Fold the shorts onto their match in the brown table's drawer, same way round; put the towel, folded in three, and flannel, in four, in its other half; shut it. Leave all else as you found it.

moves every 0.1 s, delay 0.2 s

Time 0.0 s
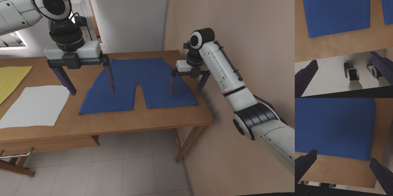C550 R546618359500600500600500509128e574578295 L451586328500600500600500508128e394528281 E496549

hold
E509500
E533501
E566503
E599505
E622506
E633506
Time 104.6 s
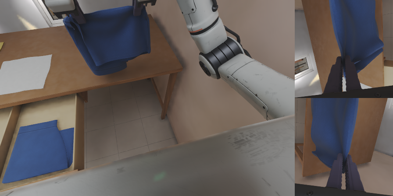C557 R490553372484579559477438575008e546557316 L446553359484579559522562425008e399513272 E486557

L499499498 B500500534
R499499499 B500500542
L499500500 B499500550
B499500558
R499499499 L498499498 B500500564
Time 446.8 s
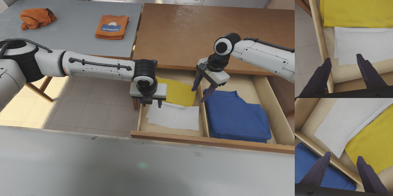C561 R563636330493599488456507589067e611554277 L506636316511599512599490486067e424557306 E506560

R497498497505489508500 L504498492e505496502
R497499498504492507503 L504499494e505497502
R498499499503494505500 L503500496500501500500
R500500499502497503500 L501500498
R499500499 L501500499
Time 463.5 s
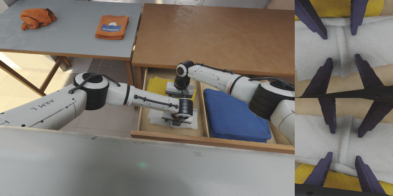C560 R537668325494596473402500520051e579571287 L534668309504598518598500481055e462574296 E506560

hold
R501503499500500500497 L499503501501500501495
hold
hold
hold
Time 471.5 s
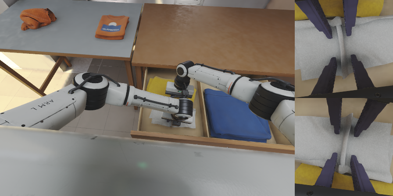C560 R537668325494596473402500520035e580571287 L534668308504598518598500481035e462574296 E506560

R501503500500500500497
hold
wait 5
R501503499500500500503
hold
hold
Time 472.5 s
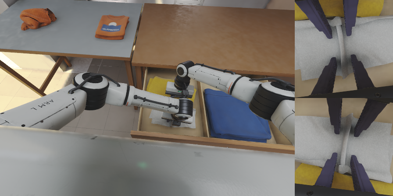C560 R537668325494596473402500520033e580571287 L534668308504598518598500481035e462574296 E506560

hold
R501503499499500500497
hold
hold
R501504499500500500496
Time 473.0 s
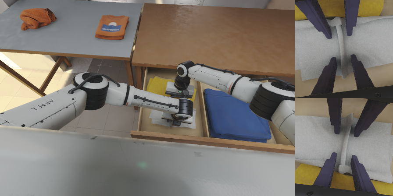C560 R537668325494596473402500520035e580571287 L534668308504598518598500481035e462574296 E506560

hold
R500503500500500500503
hold
hold
hold
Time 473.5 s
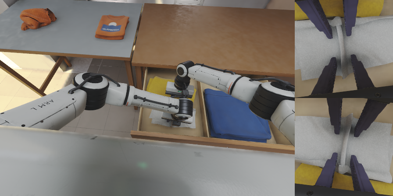C560 R537668325494596473402500520035e580571287 L534668308504598518598500481035e462574296 E506560

hold
hold
hold
hold
R501504499
hold
R501503499
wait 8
R501504499500500500495 L499503501500500501495
hold
R501503499
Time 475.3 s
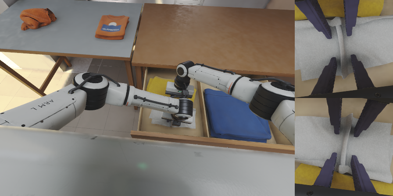C560 R537668325494596473402499520035e580571287 L534668308504598518598500480035e462574296 E506560

hold
L498503501500499500497
hold
hold
hold
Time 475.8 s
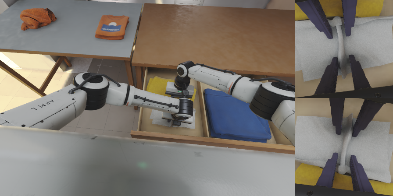C560 R537668325494596474402499520030e580571287 L534668309504598518598499481027e461574296 E506560

hold
hold
L499503500500500501503
hold
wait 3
L499503500500500500497
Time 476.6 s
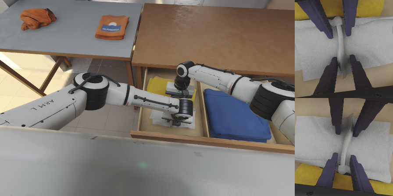C560 R537668325494596474402499520030e580571287 L534668308504598518598500481030e462574296 E506560

hold
hold
L499503500500500501509
hold
hold
hold
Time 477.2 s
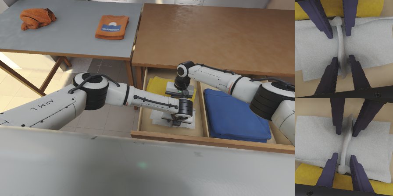C560 R537668325494596474402499520030e580571287 L534668308504598518598500481027e462574296 E506560

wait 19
L499502501
hold
L499503501
hold
hold
hold
hold
hold
hold
R501504499499500500495 L499503500500500500495
hold
R501503500
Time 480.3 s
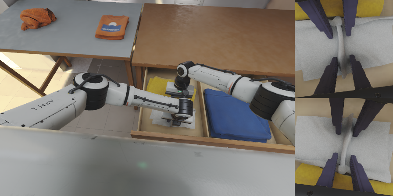C560 R537668325494596473402499520030e580571287 L534668308504598518598500481029e461574296 E506560

hold
R500503500500500500497
hold
R501503499500500500497 L499503501500500501495
hold
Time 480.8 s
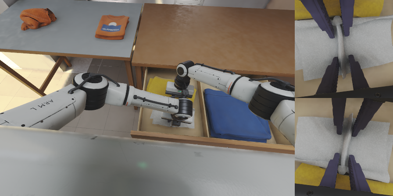C560 R537668325494596473402500520022e580571287 L534668308504598518598499481024e461574296 E506560

R501503500
hold
R501503499500500500495 L498503501500500500495
hold
L498502500500499501497
L499503501500499501493
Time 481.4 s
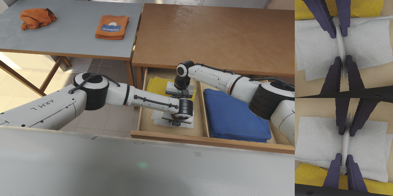C560 R537668325494596473402499520015e580571287 L534668308504598518598499480015e461574296 E506560

R501503500500500499495 L499503501500500501497
hold
L500503500500500500500
hold
R500503500500500500494 L499502500500500500495
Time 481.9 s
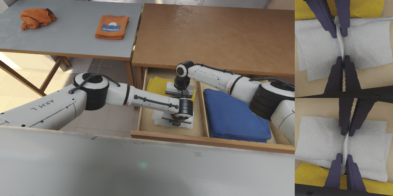C560 R537668325495596473402500520012e580571287 L534668309503598518598500481008e462574296 E506560

R500503500500500500494
L500503500
hold
hold
hold
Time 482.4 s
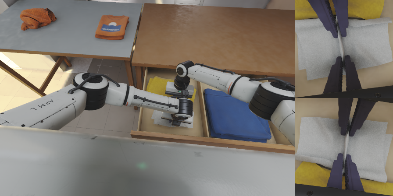C560 R537668325495596473402500520007e580571287 L534668309504598519598500481006e462574296 E506560

hold
hold
hold
hold
hold
hold
hold
hold
hold
hold
hold
R500502500
hold
R501503500
L499502500
hold
L499503500
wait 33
R500501499 L499501499
R501498498 L499497498
R501492497499500501500 L500492497
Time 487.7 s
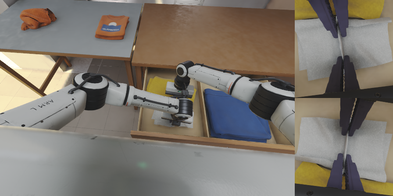C560 R537667325495596473402500520007e580571287 L534668308504598519598500481004e461574296 E506560

R501487497 L501487497
R501485497 L501484496
R502484497500500500490 L501483496
R503483497 L502483496500499500500
R503483497500499500500 L503484496
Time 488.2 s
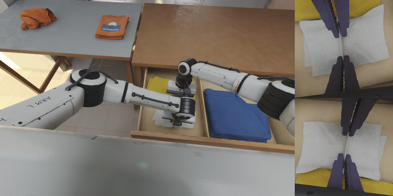C561 R538661323494596473402500520006e585569287 L534661306504598519598500481004e460572298 E506560

R504484497 L503484495
R503484497 L504484496
R503486498 L504486497500499500500
R503488499499499500500 L504489497e504493502
R502492499 L503492498e504493502
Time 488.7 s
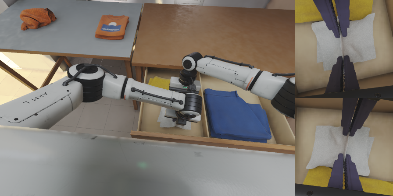C561 R539652321494596473402500519005e591565286 L536652305503598519598500482004e461569299 E506560

R501495499 L501495499
R501498500
L500500500
hold
hold
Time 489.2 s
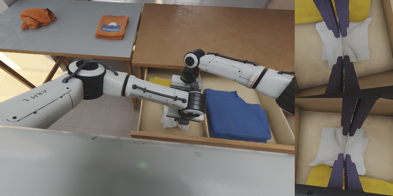C561 R540650321495596472402500518005e592564286 L537650304503598519598500482004e462567300 E506560

R500497500 L500497499
R501493499501499499500 L501493498
R502489499 L502489498499499499500
R503486499500499498500 L504487497499499498500
R504485498500499498500 L505486497499499498500
R505486498500498498500 L506486497500498498500
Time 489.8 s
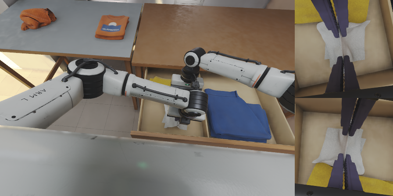C561 R540647320496596473401501517005e593562286 L537646304504598519599499483004e461566301 E506560

R506487498500498498500 L507487496
R507488497499499497500 L508489496499499498500
R509490497499499496500e503491502 L509491496499499497500
R510492497499498496500e502491503 L511492496499498495500
R512493497500498495500 L513493496499498494500
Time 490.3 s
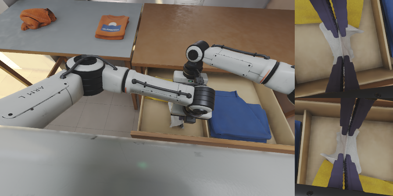C561 R543639319501596472401506515005e596558287 L541640302508598518599495486004e462564301 E506560

R514494497499498494500 L514494496499498494500
R513495497499498494500 L514496496499499495500
R511497498499499495500 L513497496499499496500
R509498499500499497500 L509498497499499497500e503497500
R506499499 L506499498e501498500
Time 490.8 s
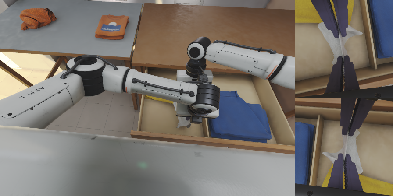C561 R550636317511595471402515511005e597555287 L548636300516597517598486489004e463565300 E506560

R503500500500500499500 L503500499500500499500
hold
hold
hold
hold
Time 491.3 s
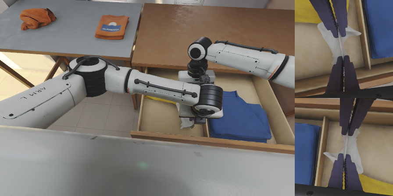C561 R552636316514595471402517511005e597555287 L550636300519597517598483490004e464564300 E506560

hold
hold
hold
hold
hold
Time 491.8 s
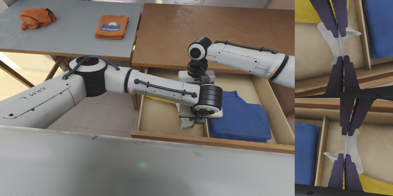C561 R552636316514595471402517511005e597555287 L550636300519597517598483489004e464564300 E506560

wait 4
R501495501500500498500 L501495500499500498500
R503489501500500496500 L502489499499500496500
R505482500500499494500 L504483499499500493500
R507479499499499492500 L507480498499500491500
R510482500499500490500 L510482498498500490500
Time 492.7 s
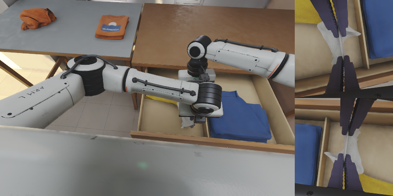C561 R553633316517594471403521511005e597553288 L551632300523596517597479490004e461564301 E506560

R512487500498500489500 L512488498498500490500
R515491499498500489500e490488508 L515492498499501489500
R518493498499500488500e493482507 L518494497499501489500
R521494498499500488500e494482506 L520495497498500489500
R522495498499500489500e496485504 L522496497498500489500
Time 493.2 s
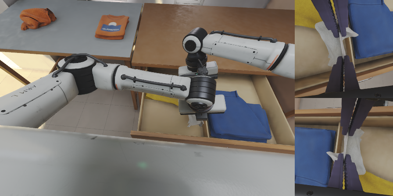C561 R559625316534589469408539510005e593546291 L557625299540590515591461490004e456566302 E506560

R524496499499500489500e495486504 L523496497499500489500
R524497498499500489500e496487503 L524497496499500489500
R525497498499500489500e496491503 L525498496499500489500e502510494
R525498498499499489500e495493503 L526499496498500488500e503510493
R527500498499499489500e493493504 L527500496498500489500
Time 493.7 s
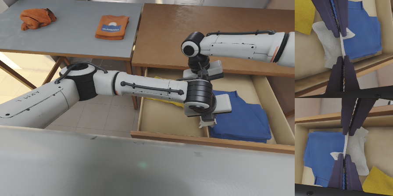C561 R572623314551579467418557509005e591539293 L570623298557581513582444491004e457571299 E506560

R527502498499500489500e494497503 L527502496499500489500
R524504498499500489500 L524505496499500489500
R520506498499500490500 L519507496499500490500
R513510499500500493500 L513511497499501492500
R508513500500499495500 L508513498500501495500
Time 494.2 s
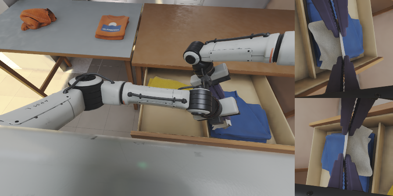C561 R585624313566567465431572507005e588540294 L583624296572568511569428493004e459578294 E506560

R505512500 L505512498500500497500
R502508501500500498500 L503509498
R501504501
hold
hold
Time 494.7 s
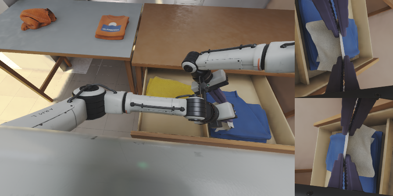C561 R588629313570562465436577507005e586544295 L586629296577563511564424493004e460582291 E506560

hold
hold
hold
hold
hold
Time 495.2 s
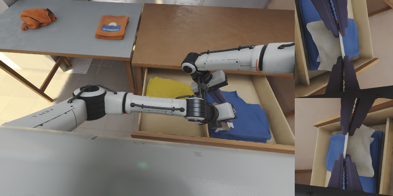C561 R589630313570562465436577507005e586544295 L586629296577563511564424493004e460582291 E506560

hold
hold
hold
hold
hold
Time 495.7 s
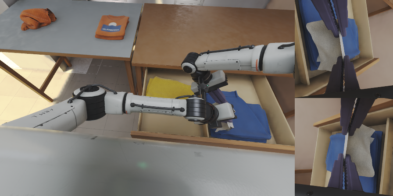C561 R589630313570562465436577507005e586544295 L586629296577563511564424493004e460582291 E506560

R500503501 L500504499
R500507501 L500508499500501499500
R499511501500499500500 L500513498
R499514501 L499516498
R497515500 L498516498
R494514501 L496515498
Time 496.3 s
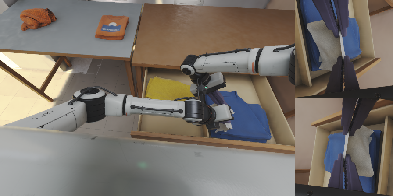C561 R588634313570562465436577507005e584547295 L586634296577563511563423493004e459584289 E506560

R489512501 L490514499e491504501
R485511501 L485512499
R483510501 L483511499
R483509501 L483510499
R483508501 L483509499
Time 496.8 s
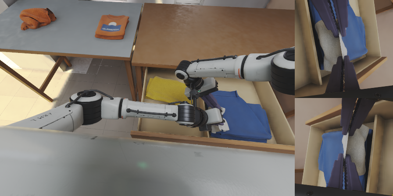C561 R582640313570562465436577507005e578553295 L581640296577563511563423493004e454586289 E506560

R483507502e482505502 L483509500
R483507502 L483508500
R483507501 L483508499
R484508501 L483509499
R484508501500500501500 L484509500500500501500
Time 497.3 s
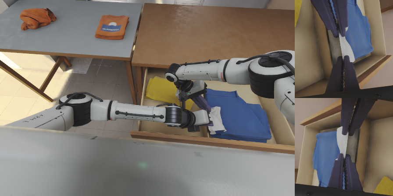C561 R573644313570562465436577507005e569557296 L572645296577563511563423493004e446588288 E506560

R484509501 L484510499500500502500
R484509501501500502500 L484511499e489498503
R484510501 L484511500500501502500e489497503
R484510502501499502500 L484510500e489498501
R484510502500499503500 L484510500500500503500e490499501
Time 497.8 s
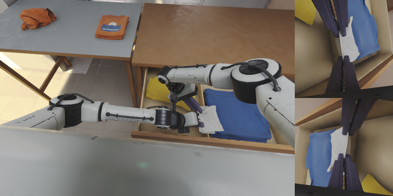C561 R564649313569564465434575507005e561562294 L563650296576564511565425492004e439589288 E506560

R484510502501500504500 L484511501500500504500e492498502
R484510503501500505500 L483511501500500505500e493497503
R483509503501500505500 L483511502500501506500e493496503
R483509502501500505500 L483510501500501506500e493496503
R483509502501499506500 L483509501500500505500e493496503
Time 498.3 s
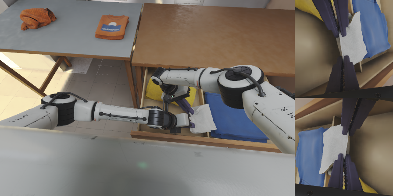C561 R556655314564569465429570508005e555565293 L554655297571570511571430492004e434588289 E506560

R482508503501500506500 L482509502501500506500
R482507503501500506500 L482508502501500507500
R481507503501500506500 L481508502500500507500
R481507502501500507500 L481507501500500507500
R481506502501500507500 L481506501501500507500
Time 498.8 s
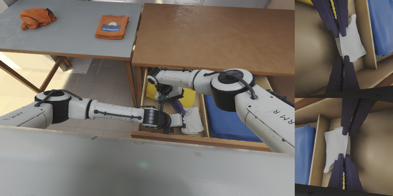C561 R546659315556576467422561508005e551567292 L544660298562577512578438491004e430586290 E506560

R481504503501500507500 L481505502501500507500
R481503503501500507500 L481504503500501507500
R481503503501499507500 L481504503500501507500e496491507
R483503503501499506500 L484503502501500506500e497492506
R486502502500500505500 L486502502501500505500e498494504
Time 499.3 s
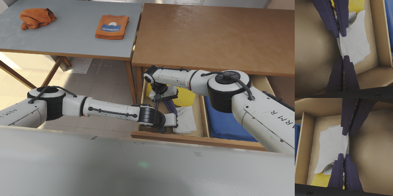C561 R535662316546583468414551509005e549567291 L534662300552584513585449490004e427583292 E506560

R491501502500501504500 L490501501500500504500
R494500501 L495500500
L498500500500500501500
hold
hold
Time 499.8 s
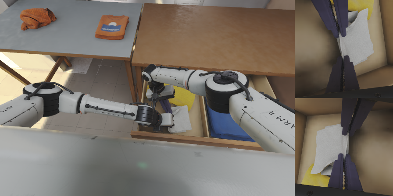C561 R531662317541585468412546509005e548567291 L529663300547587514588454490004e426581293 E506560

hold
R499501501500500501525 L499499500500500501526
R498501502 L498499500
hold
L499500500
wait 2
